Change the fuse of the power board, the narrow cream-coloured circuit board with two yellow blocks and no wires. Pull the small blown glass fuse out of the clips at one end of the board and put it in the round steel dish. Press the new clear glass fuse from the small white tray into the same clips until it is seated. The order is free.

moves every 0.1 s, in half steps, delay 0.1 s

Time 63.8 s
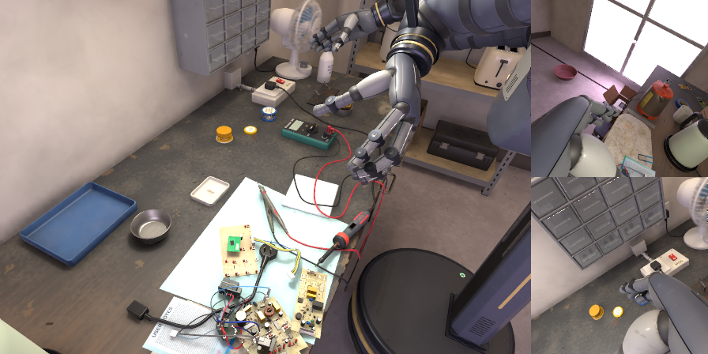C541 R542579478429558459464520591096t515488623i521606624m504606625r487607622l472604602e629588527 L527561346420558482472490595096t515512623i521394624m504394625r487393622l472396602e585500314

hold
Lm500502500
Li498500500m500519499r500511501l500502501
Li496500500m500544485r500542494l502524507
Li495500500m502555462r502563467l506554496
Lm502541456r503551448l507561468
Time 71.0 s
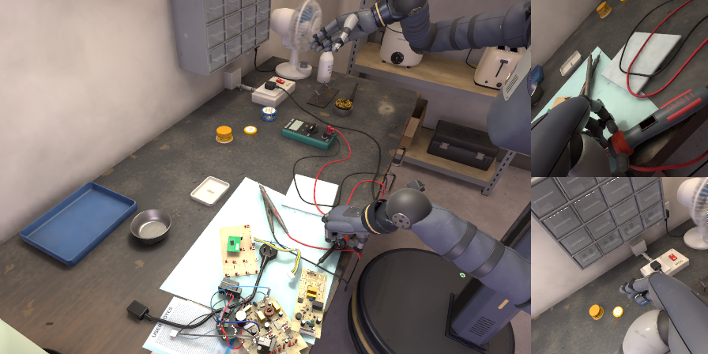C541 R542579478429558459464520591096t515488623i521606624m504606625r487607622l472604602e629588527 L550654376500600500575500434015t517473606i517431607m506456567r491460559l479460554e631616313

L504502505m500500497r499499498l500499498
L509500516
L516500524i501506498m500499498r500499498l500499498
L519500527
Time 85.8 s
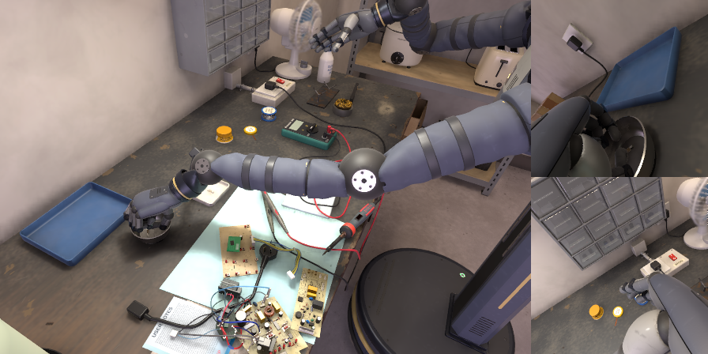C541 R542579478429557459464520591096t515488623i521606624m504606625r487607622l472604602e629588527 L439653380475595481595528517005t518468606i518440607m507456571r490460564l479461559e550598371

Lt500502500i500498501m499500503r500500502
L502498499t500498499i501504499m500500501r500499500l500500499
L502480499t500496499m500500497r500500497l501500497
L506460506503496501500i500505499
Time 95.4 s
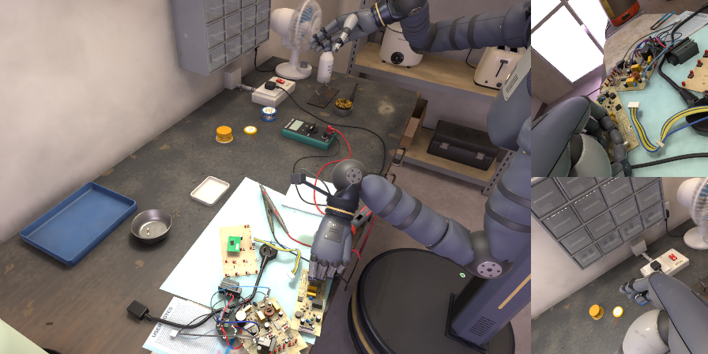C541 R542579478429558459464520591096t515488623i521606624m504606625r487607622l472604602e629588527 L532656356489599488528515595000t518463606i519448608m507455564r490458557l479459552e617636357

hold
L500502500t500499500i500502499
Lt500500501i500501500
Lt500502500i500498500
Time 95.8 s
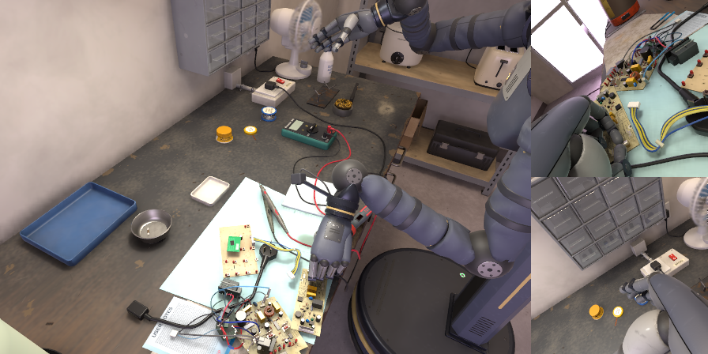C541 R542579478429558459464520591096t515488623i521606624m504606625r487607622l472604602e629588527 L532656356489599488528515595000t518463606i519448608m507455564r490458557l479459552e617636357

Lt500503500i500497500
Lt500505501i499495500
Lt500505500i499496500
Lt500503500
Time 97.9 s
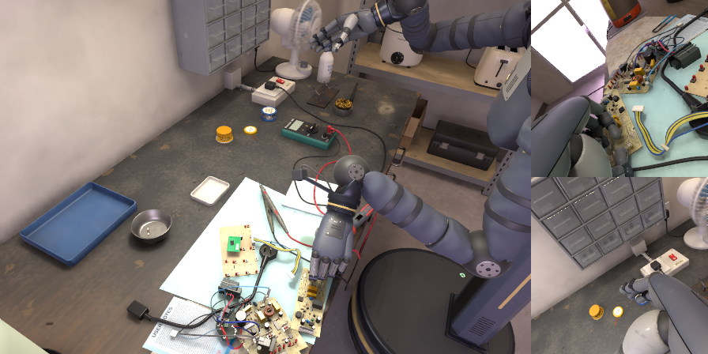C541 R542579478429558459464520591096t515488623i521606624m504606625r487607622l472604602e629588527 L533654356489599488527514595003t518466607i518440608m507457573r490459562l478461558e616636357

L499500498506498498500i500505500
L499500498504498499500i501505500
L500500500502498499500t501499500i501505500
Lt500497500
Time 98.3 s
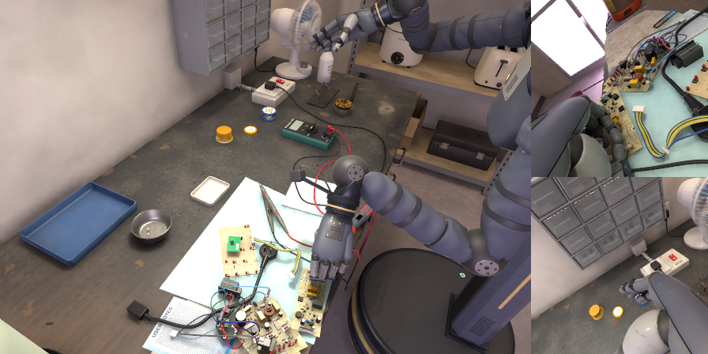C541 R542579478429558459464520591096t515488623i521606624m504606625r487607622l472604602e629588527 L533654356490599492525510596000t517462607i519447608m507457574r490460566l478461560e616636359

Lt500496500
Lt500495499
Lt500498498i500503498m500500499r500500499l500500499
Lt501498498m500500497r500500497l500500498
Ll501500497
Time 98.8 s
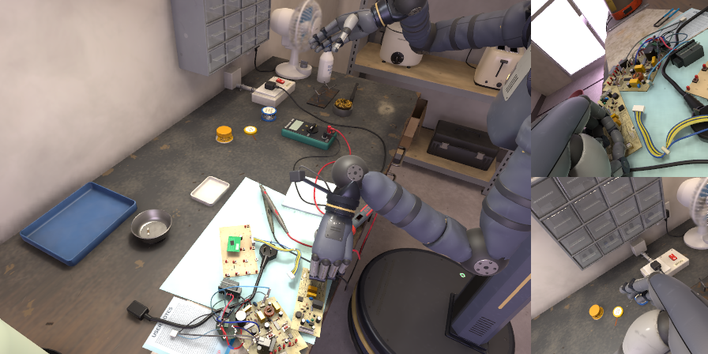C541 R542579478429558459464520591096t515488623i521606624m504606625r487607622l472604602e629588527 L533654356490599492525510596000t517460606i519449608m507456573r490460565l478461559e616636359

Lm500500497r500500497
Lm500500497r500499498l501499498
Lr500499498l500499498
hold
L500502500t500498499m500500499
L500508500
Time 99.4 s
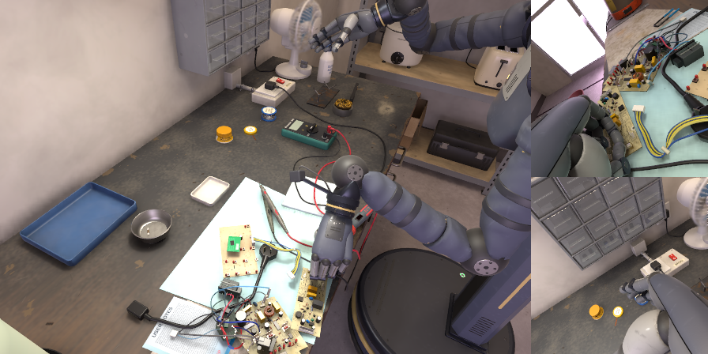C541 R542579478429558459464520591096t515488623i521606624m504606625r487607622l472604602e629588527 L533654356490599492525510596000t517460606i519449608m507456569r490459561l479460555e616636359

L501512502t500499499
L501512502i501502499
L499514503i501503498e502500493
L499516504t501497498i501504497m500500499r500499499l500500499
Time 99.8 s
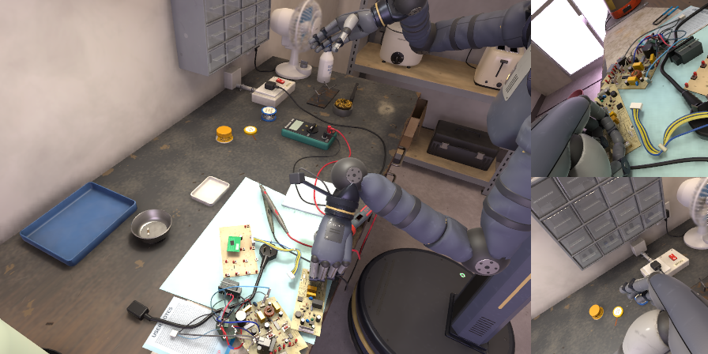C541 R542579478429557459464520591096t515488623i521606624m504606625r487607622l472604602e629588527 L533656356490599492525510596000t517460606i520449607m507456568r490459561l479460555e616636358

L499520504m500500498r500499498l500500498
L499524504t501496500i501505499m500500497r500499497
L502524506l500499498
Li500506499m500499498
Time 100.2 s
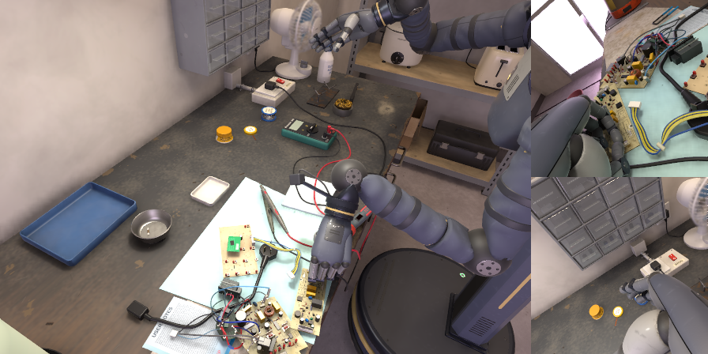C541 R543578478429557459464520591096t515488623i521606624m504606625r487607622l472604602e629588527 L532656356489599492524511596000t517460604i520448606m507456567r490458559l478460553e616636358

hold
hold
hold
L501506497t501500502i501506497m500500501
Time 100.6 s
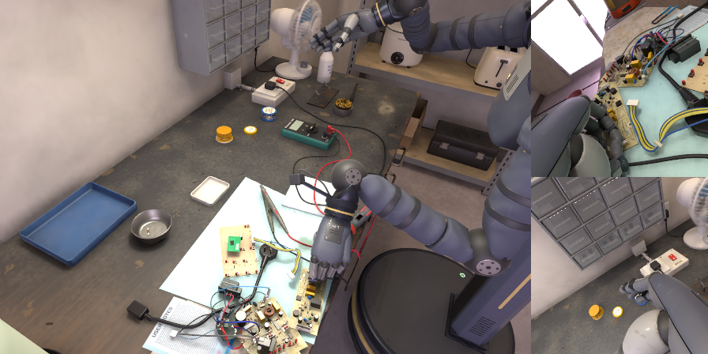C541 R543579478429557459464521591096t515488623i521606624m504606625r487607622l472604602e629588527 L532657357489599492525510596000t517457602i519446609m507455565r490458558l478459552e617636358

L501494496t501504503i500501498m500502503r500501502l501502502
L501478496t501508503i500495499m500501504r499501504l500501503
L503462497t500508502i499493499m499501508l500502506
L503460497r500500502l500501505
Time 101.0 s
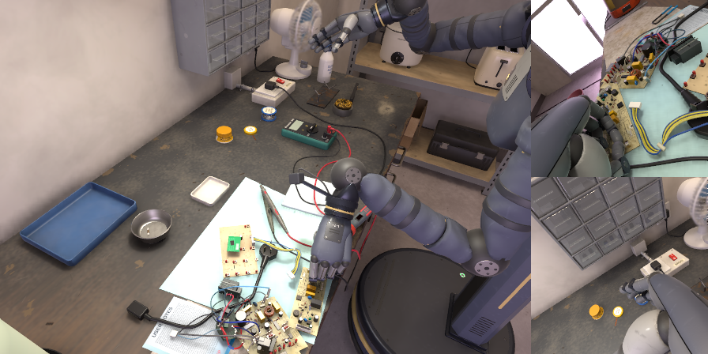C541 R542579478429558459464520591096t515488623i521606624m504606625r487607622l472604602e629588527 L533654356490599492525510596000t518462605i519445607m507457568r490459561l478460555e615636358

L504470499t500503501r500500502l501501504
L502484499i500499500m500499502r500500502
Lr500500502
Lr500500502
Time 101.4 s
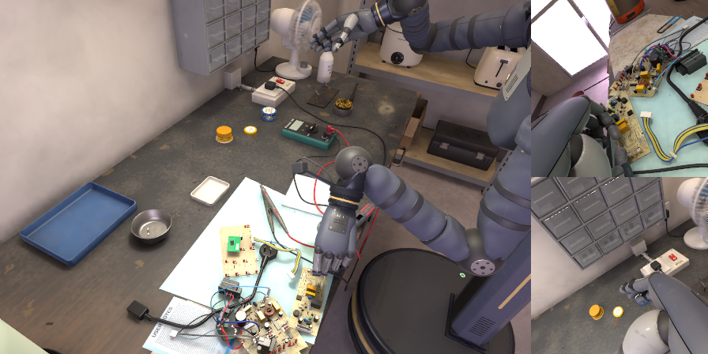C541 R542579478429558459464520591096t515488623i521606624m504606625r487607622l472604602e629588527 L533648356490599492525510596003t518466606i518440608m506457574r490459563l479461559e614636358

hold
L500496500t500504500i499496500
L500484500t499512500i498487500r500501501
L497468499t498519504i497480504
L491448492498500507500t497516505i498483505
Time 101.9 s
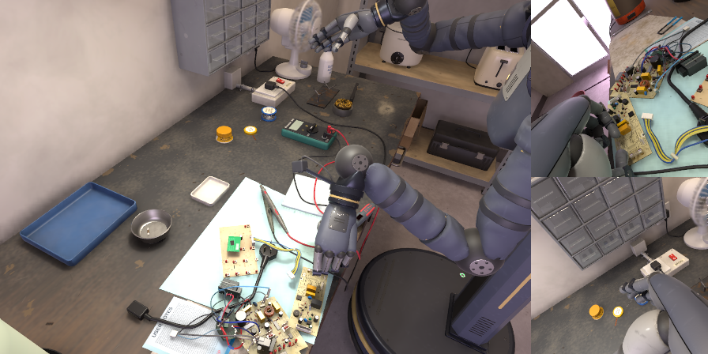C541 R542579478429558459464520591096t515488623i521606624m504606625r487607622l472604602e629588527 L533646356490599492525510596016t517474607i517431608m506456574r490460565l479461560e611636358

L482438483495500518500t498510504
L465442469493500532500
L454450460492500540500
L456460462491500538500
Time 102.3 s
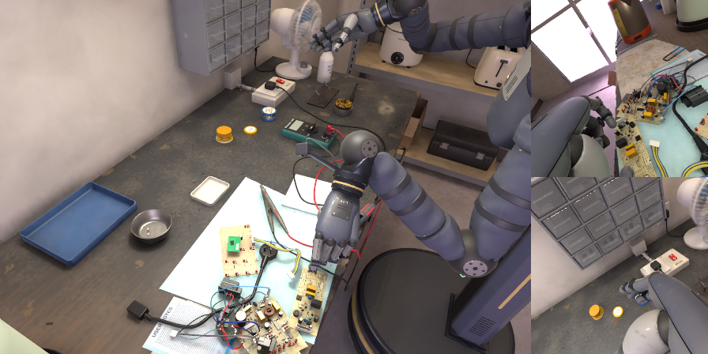C541 R542579478429558459464521591096t515488623i521606624m504606625r487607622l472604602e629588527 L527633350473596489522518596036t515488612i515418613m506456574r490460566l479461560e609635355

L463468470492500534500
L472478478493500525500
L483486487497500516500
L491494492499500509500
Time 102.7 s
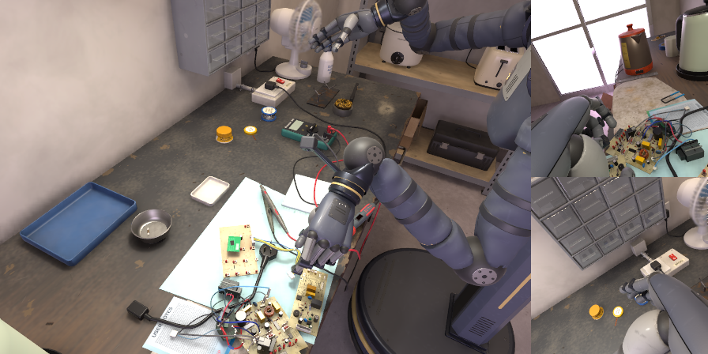C541 R542579478429558459464521591096t515488623i521606624m504606625r487607622l472604602e629588527 L518626344453587484518527595036t515488612i515418613m506456574r490460566l479461560e610635351

hold
hold
hold
hold
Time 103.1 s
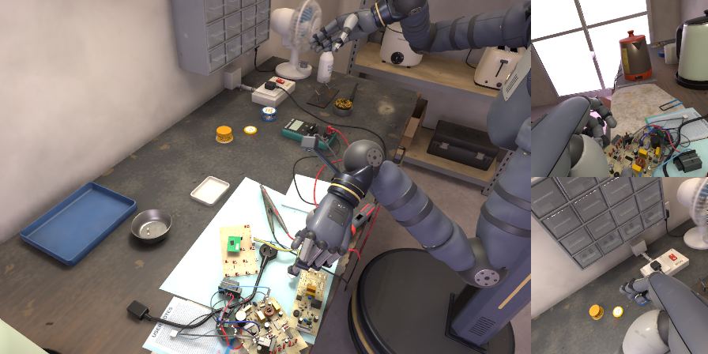C541 R542579478429558459464520591096t515488623i521606624m504606625r487607622l472604602e629588527 L517626343450585484517528595036t515488612i515418613m506456574r490460566l479461560e610635351

hold
hold
hold
hold
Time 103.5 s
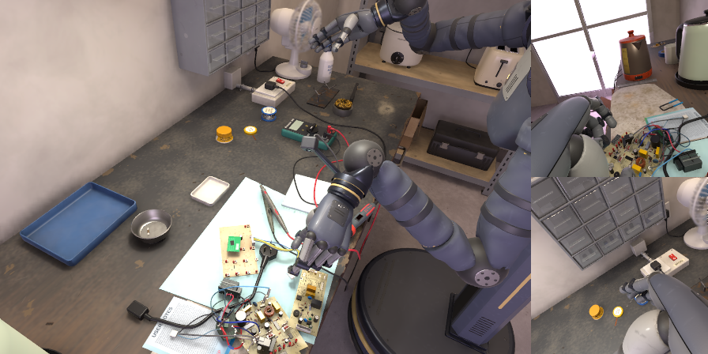C541 R542579478429558459464520591096t515488623i521606624m504606625r487607622l472604602e629588527 L517626343450585484517528595036t515488612i515418613m506456574r490460566l479461560e610635351

hold
hold
hold
hold
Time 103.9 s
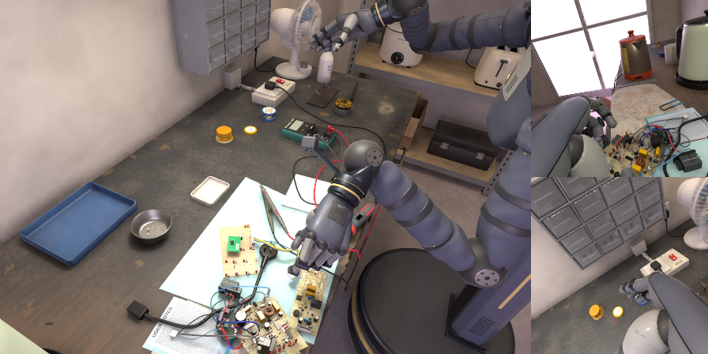C541 R542579478429558459464520591096t515488623i521606624m504606625r487607622l472604602e629588527 L517626343450585484517528595036t515488612i515418613m506456574r490460566l479461560e610635351

done
